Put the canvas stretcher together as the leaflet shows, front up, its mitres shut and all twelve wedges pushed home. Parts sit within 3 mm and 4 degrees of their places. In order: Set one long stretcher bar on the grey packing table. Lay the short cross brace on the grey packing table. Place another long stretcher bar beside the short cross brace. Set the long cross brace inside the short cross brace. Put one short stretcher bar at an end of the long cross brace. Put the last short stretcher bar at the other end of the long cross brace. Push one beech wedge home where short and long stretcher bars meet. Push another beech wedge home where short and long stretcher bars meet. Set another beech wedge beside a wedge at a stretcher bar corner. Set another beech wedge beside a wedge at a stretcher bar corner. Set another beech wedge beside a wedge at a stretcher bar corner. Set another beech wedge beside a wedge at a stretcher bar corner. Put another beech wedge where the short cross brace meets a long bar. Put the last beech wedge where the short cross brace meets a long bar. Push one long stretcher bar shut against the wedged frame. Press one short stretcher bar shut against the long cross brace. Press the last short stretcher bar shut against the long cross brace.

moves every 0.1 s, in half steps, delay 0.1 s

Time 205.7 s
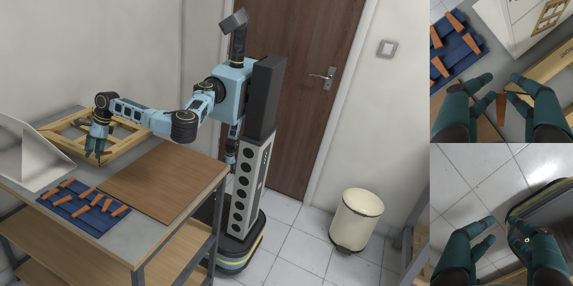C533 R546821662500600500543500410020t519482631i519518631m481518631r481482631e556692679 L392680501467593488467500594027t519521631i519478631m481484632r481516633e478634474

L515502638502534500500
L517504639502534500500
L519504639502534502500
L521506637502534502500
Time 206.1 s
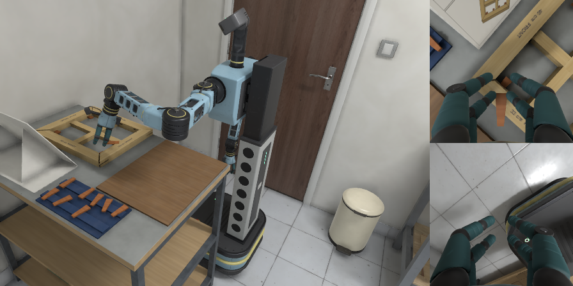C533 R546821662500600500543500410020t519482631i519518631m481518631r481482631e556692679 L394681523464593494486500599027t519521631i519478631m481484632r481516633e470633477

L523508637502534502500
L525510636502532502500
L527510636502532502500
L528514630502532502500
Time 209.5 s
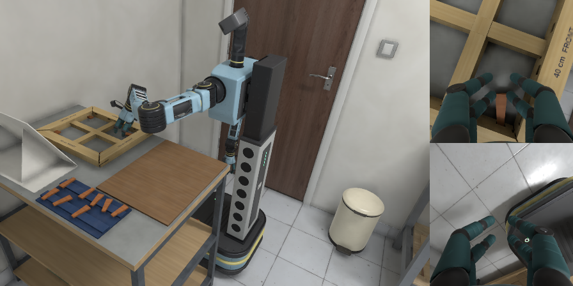C533 R546821662500600500543500410020t519482631i519518631m481518631r481482631e556692678 L403695563462592507519500598027t519521631i519478631m481484632r481516633e452635489

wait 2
L510498499
L517498496
L517498496498500500500
hold
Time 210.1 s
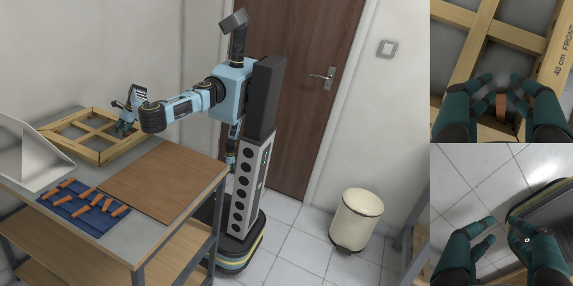C533 R546821662500600500543500410020t519482631i519518631m481518631r481482631e556692678 L404695563462592507519500598027t519521631i519478631m481484632r481516633e453635488

hold
hold
Lm500493500r500501500
Lm500489500r500501500
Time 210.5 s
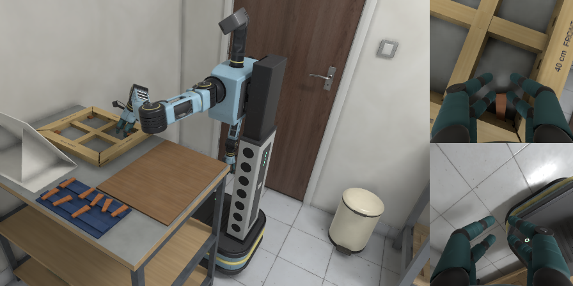C533 R546821662500600500543500410020t519482631i519518631m481518631r481482631e556692678 L405695562462592507519501598027t519521631i519478631m481484632r481516633e453635488

Lm500490499r500499500
Lm500489499r500499500
Lm500496499r500500499
Lm500499499r500501499
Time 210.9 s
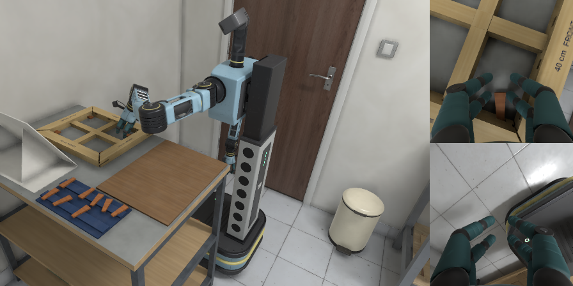C533 R546821662500600500543500410020t519482631i519518631m481518631r481482631e556692678 L405695562462592507519501598027t519521631i519478631m481472632r481516633e453635488

Lr500502499
Lm500502500
Lm500501500
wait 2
L494502501
L484504502
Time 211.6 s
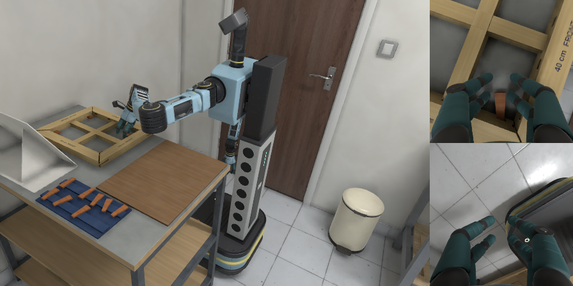C533 R546821662500600500543500410020t519482631i519518631m481518631r481482631e556692678 L405695562462592507519501598027t519521631i519478631m481473631r481518631e453635488

L478506502498510498500
L476504497496522496500
L481502494495532493500
L485500490495536493500
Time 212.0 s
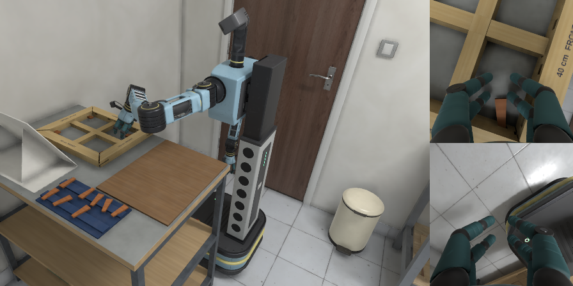C533 R546821662500600500543500410020t519482631i519518631m481518631r481482631e556692678 L401696563464593508525502597027t519521631i519478631m481473631r481518631e452636489

L489500487495538493500r500501499
L494500485492538495500r500500499
L501500490494528495500
L510498499496518498500
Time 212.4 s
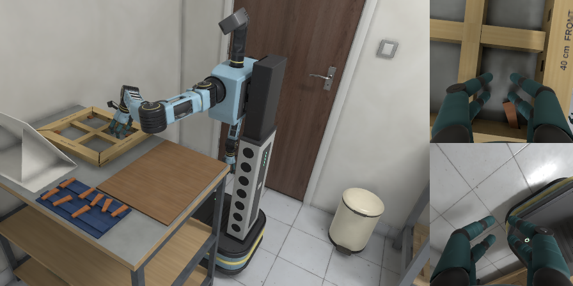C533 R546821662500600500543500410020t519482631i519518631m481518631r481482631e556692678 L400696561470595511543503590027t519521631i519478631m481473631r481519631e453635488

L515496506
L519496510
L519496510r500500501
L519496508
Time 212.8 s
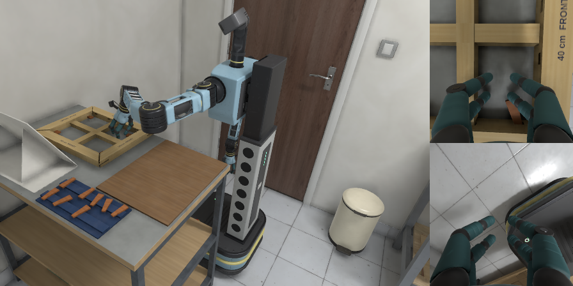C533 R546821662500600500543500410020t519482631i519518631m481518631r481482631e556692678 L402696562471595512550504586027t519521631i519478631m481473631r481518630e453635488

L519498506
L520498504
L520498504
L518498502
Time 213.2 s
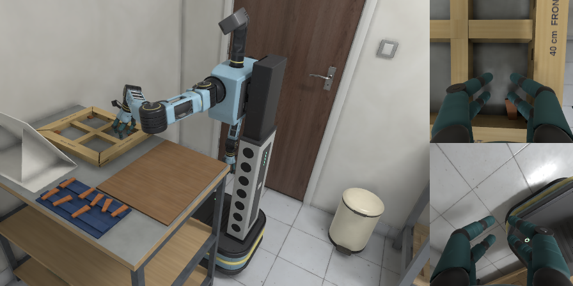C533 R546821662500600500543500410020t519482631i519518631m481518631r481482631e556692678 L404696563471595512550504586027t519521631i519478631m481473631r481518631e453635488

L516498498
L515498496
L511498495
hold
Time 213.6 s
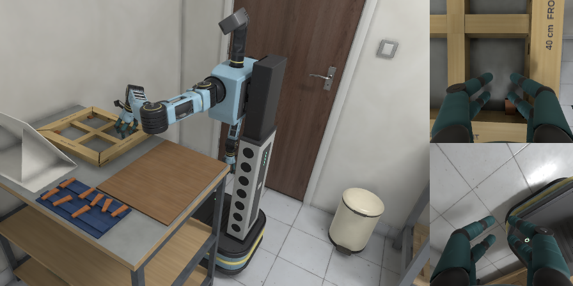C533 R546821662500600500543500410020t519482631i519518631m481518631r481482631e556692678 L407696563471595512550504587027t519521631i519478631m481473631r481518631e454635487

L500498502
L496494504
L495474506
L499452506
